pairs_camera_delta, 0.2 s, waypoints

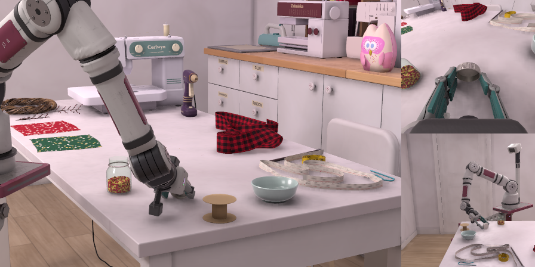R -52 131 1539, 19 31 93, 95 19 -26, 48. Camera 472, 0 -98 -21

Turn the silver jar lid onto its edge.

position x=+0 y=-1 z=-1 rotation rx=-0.3 ry=+0.8 rz=+0.4 grip=-9
